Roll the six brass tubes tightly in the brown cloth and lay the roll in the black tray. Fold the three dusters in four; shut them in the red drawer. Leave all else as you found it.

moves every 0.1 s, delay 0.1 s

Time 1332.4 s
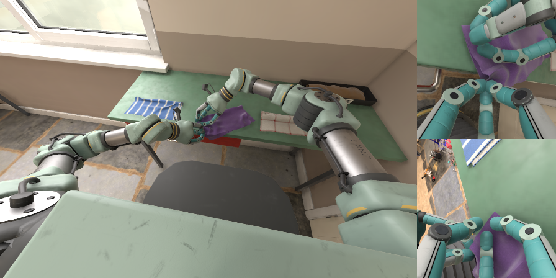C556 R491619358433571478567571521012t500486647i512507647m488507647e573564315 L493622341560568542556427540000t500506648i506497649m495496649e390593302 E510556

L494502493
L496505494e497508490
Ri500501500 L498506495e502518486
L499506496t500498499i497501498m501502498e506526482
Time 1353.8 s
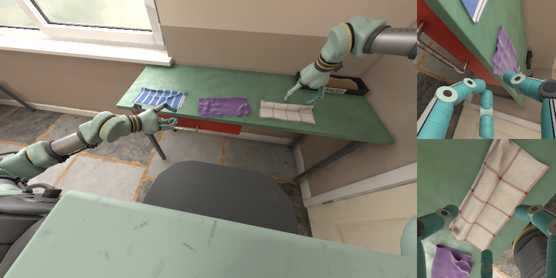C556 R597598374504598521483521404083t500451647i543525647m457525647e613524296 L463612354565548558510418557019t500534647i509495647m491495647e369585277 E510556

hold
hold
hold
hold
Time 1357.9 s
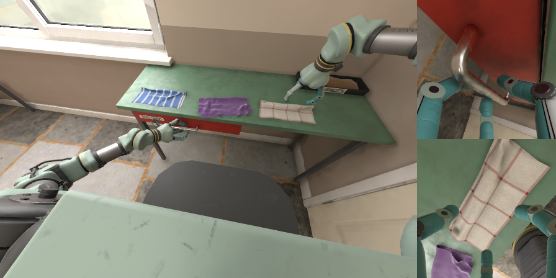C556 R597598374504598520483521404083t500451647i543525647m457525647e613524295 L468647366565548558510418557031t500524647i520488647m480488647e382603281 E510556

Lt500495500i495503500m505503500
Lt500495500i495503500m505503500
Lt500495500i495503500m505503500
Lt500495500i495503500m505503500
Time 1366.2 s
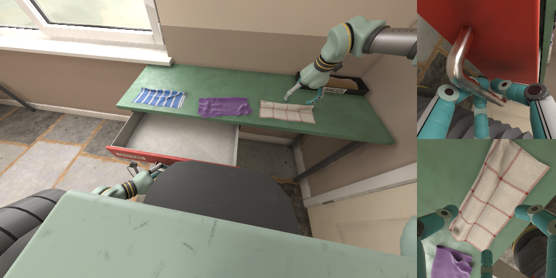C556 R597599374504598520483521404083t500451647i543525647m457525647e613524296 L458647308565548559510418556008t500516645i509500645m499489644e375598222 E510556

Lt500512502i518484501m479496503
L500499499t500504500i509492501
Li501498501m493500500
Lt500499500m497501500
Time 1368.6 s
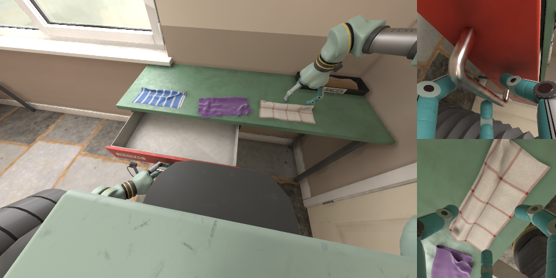C556 R597599374504598520483521404083t500451647i543525647m457525647e613524296 L457647308565548559510418556041t500528647i525486646m475486647e375598222 E510556

L470470487498502498500
L476471493497503498500
L485476498498503498500
L493482502499503498500
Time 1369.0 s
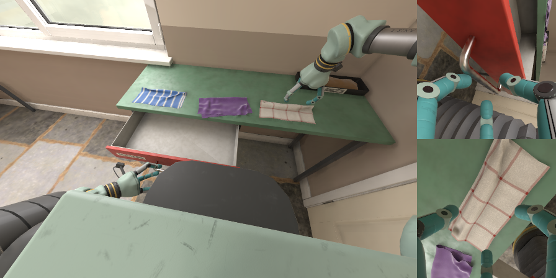C556 R597598374504598521483521404083t500451647i543525647m457525647e613524296 L448639304567549556510419558042t500528647i524483647m475486647e366582224 E510556

L496486503499502498500
L496487503499502499500
L495489504498501500500e495488509
L495489504498501500500e499495500
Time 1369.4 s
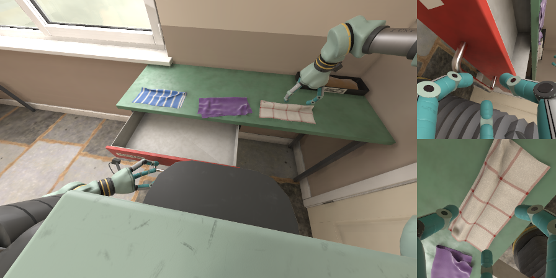C556 R597599374504598520483521404083t500451647i543525647m457525647e613524296 L447635305569548554510420559041t500528647i525485647m475486647e362573230 E510556

L497488503498502499500e502502492
L498487502499503498500e504505489
L498486502499503497500e504506489
L498479508497503497500e502504496
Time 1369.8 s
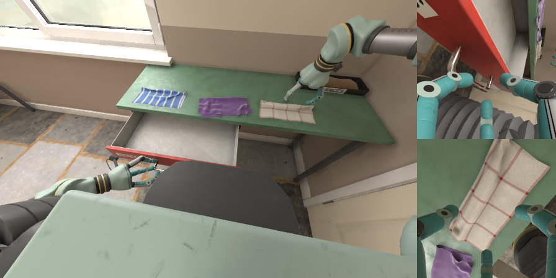C556 R597599374504598520483521404083t500451647i543525647m457525647e613524296 L446632306571549551511421561041t500528647i525485647m475486647e362572229 E510556

L498469517494504497500e499503507
L504464529491503499500e497507526
L512466540489500501500e495510548
L518473545488497503500e494507565
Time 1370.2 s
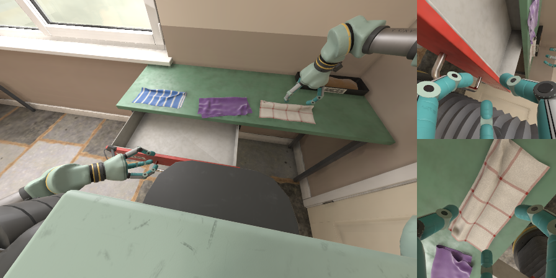C556 R597598374504598520483521404083t500451647i543525647m457525647e613524296 L446623312574550545511425565041t500528647i525485647m475486647e362573230 E510556

L521478545489496504500
L520482541490495504500
L517484535492496504500
L513487529493496504500
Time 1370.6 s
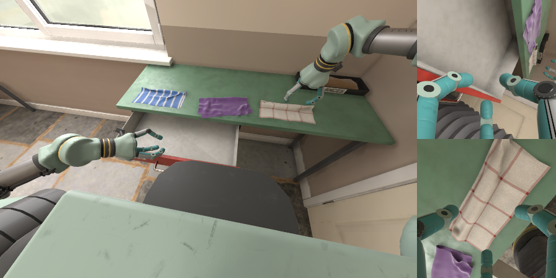C556 R597599374504598520483521404083t500451647i543525647m457525647e613524296 L452617325571558541511434574041t500528647i525486647m475486647e360574250 E510556

L511488524494497503500e506499541
L510489522495497503500e510516531
L511490520495498502500e513529525
L508492514e512525519
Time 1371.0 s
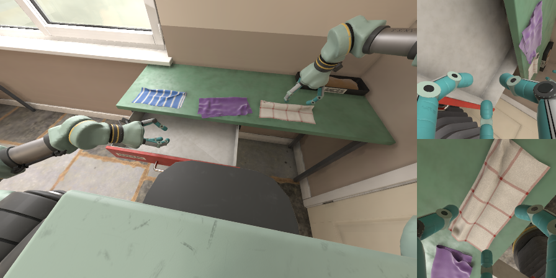C556 R597599374504598520483521404083t500451647i543525647m457525647e613524296 L456614334567563539510440579041t500528647i525486647m475486647e361572265 E510556

Le508516512
hold
L501498499
hold
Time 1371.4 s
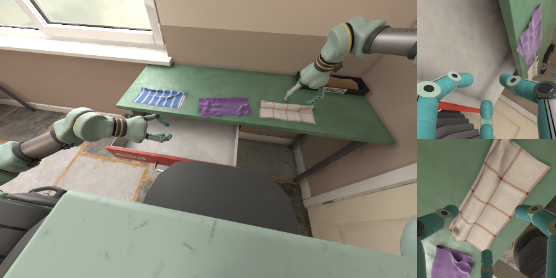C556 R597599374504598520483521404083t500451647i543525647m457525647e613524295 L457613337566565538511442581041t500528647i525486647m475486647e364577269 E510556

hold
L508497509498498502500t500508500i506496500m493496500
L516495520495496504500t500516500i514492500m486492500
L525492529493495506500t500521500i518490500m482490500
L533493534492494509500m486492500
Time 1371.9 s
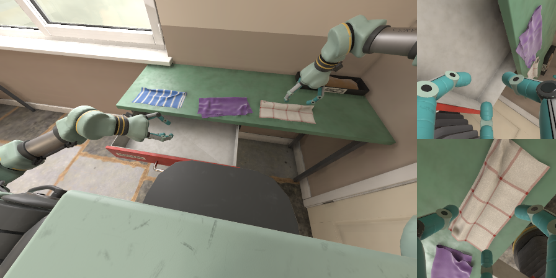C556 R597598374504598521483521404083t500451647i543525647m457525647e613524296 L459612339565566538510443582053t500535647i530483647m470483647e366581273 E510556

L540494536492494511500
L546495538492493513500i503498500
L549494540491492514500
L550494541491492515500
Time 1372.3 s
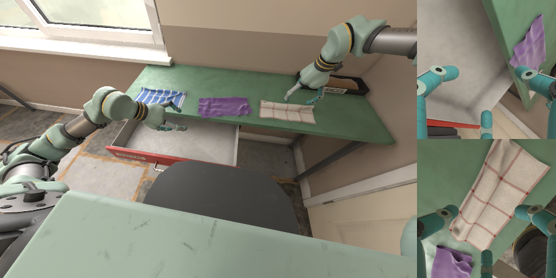C556 R597598374504598520483521404083t500451647i543525647m457525647e613524295 L470612350555576535510452587084t500550647i543475647m457475647e380590294 E510556

L551495542491492515500
L551496541491492515500
L551496541491492515500e570462559
L550496541491491515500e570451553
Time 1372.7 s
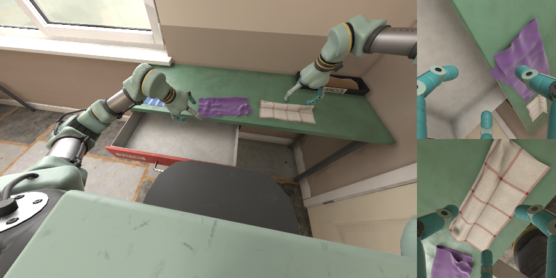C556 R597598374504598520483521404083t500451647i543525647m457525647e613524295 L485611363540587531509463593084t500550647i543475647m457475647e402586318 E510556

L550496541491491515500e573444547
L549496542492491515500e578448538
L549496542492492514500e585455529
L546496540493492513500e587464519
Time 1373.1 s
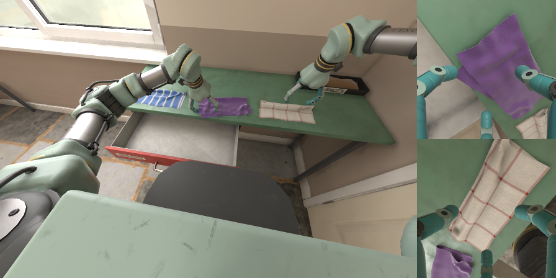C556 R597599374504598521483521404083t500451647i543525647m457525647e613524295 L500611376522595524505475597084t500550647i543475647m457475647e425571334 E510556

L542497536493493512500
L537498532494494511500
L532498527494495509500
L526498521496495507500
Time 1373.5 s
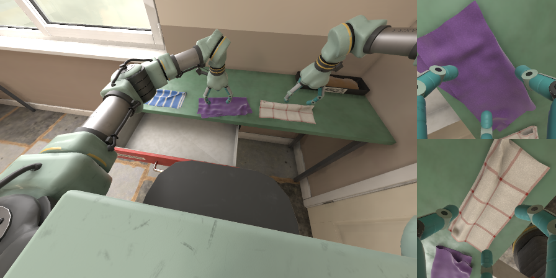C556 R597599374504598520483521404083t500451647i543525647m457525647e613524295 L514611388507598516500484599084t500550647i543475647m457475647e451560339 E510556

L516498512497497505500
hold
hold
hold
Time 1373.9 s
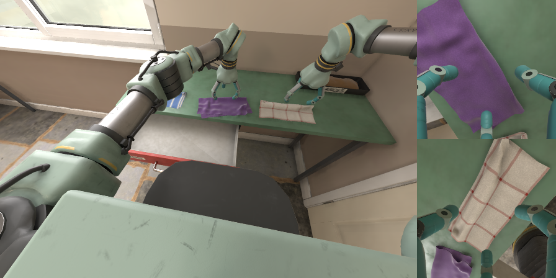C556 R595595372504598521483521404083t500451647i543525647m457525647e611521293 L519607392499599512497488599084t500550647i543475647m457475647e469551334 E510556

hold
hold
hold
hold
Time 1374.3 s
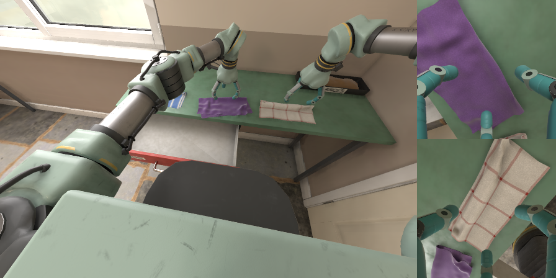C556 R596599374504598521483521404083t500451647i543525647m457525647e613524295 L520611394499599512498488599084t500550647i543475647m457475647e471555336 E510556

L498499498
hold
hold
hold
Lt500516500
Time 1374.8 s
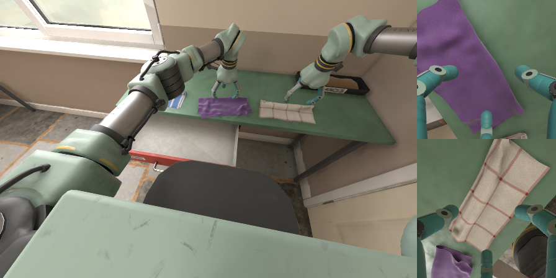C556 R596599373504598520483521404083t500451647i543525647m457525647e613524295 L520611394499599512498488599084t500550647i543475647m457475647e471555336 E510556

hold
Lt500515499
Lt500508499
hold
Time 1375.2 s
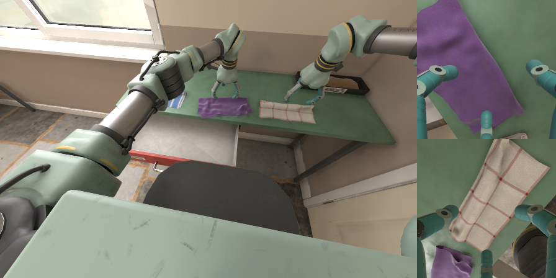C556 R596599373504598520483521404083t500451647i543525647m457525647e613524295 L520611394499599512498488599095t500567647i543475647m457475647e471555336 E510556

hold
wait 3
L498502498
L498506498
L498513498
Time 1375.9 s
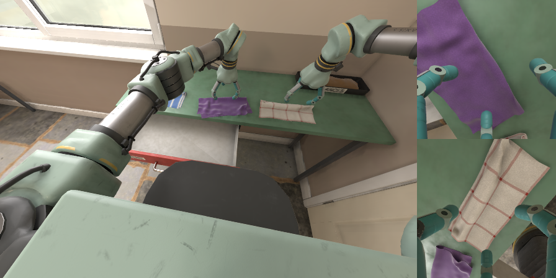C556 R596599373504598521483521404083t500451647i543525647m457525647e613524295 L520611394499599512498488599097t500570647i543475647m457475647e471555336 E510556

L498518498
L499521498
L499522497
L499519498
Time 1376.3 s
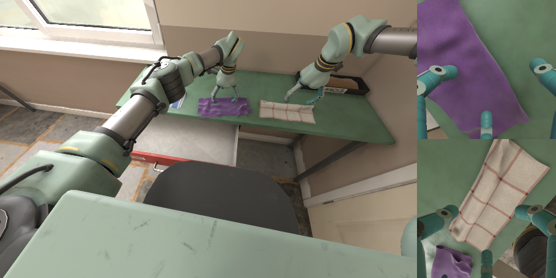C556 R596599374504598520483521404083t500451647i543525647m457525647e613524295 L520617394499599512497488599097t500570647i543475647m457475647e471558336 E510556

L498515498
L498509498
hold
hold
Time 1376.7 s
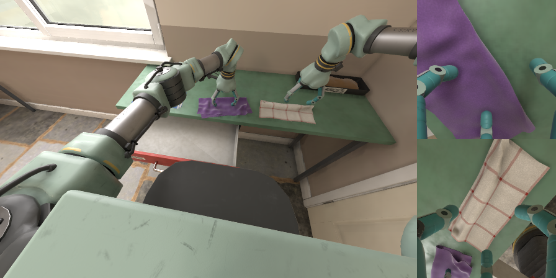C556 R596598373504598521483521404083t500451647i543525647m457525647e613524295 L520621394499599512498488599097t500570647i543475647m457475646e471561336 E510556

hold
Li491505500m509505500
Li486508500m514508500
hold
hold
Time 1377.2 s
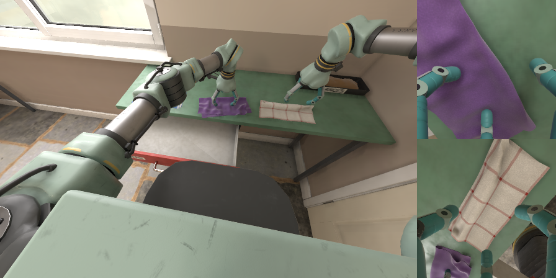C556 R596599374504598521483521404083t500451647i543525647m457525647e613524295 L520621394500599512498488599089t500570647i538479647m462479646e471561336 E510556

hold
hold
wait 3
Li489506500m510505500
Lm510505501
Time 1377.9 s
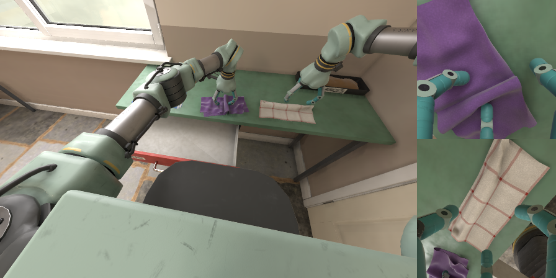C556 R596599374504598521483521404083t500451647i543525647m457525647e613524295 L520621394499599512498488599076t500570646i530483646m470483646e471561336 E510556

Li490505500m510505500
hold
Lm503501500
hold
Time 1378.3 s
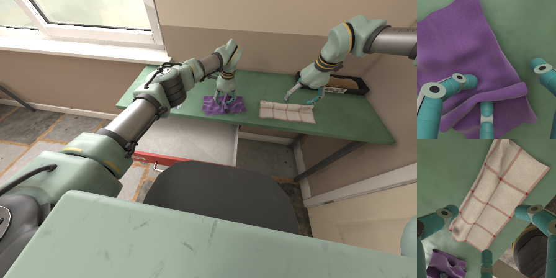C556 R596599374504598521483521404083t500451647i543525647m457525647e613524295 L520622394499599512498488599060t500570646i519489646m481489646e471561336 E510556

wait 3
Li489506498m511506498
hold
Li489506497m511506497
Li488506496m511506496
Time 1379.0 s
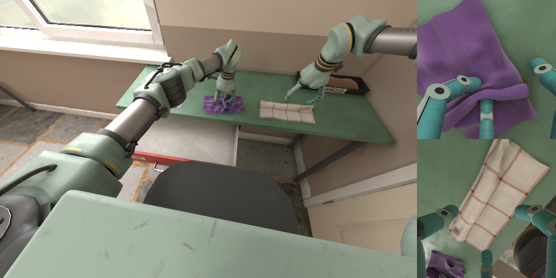C556 R596599374504598521483521404083t500451647i543525647m457525647e613524295 L520622394499599512498488599049t500570646i512493645m488493645e471561336 E510556

hold
hold
hold
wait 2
L499495499
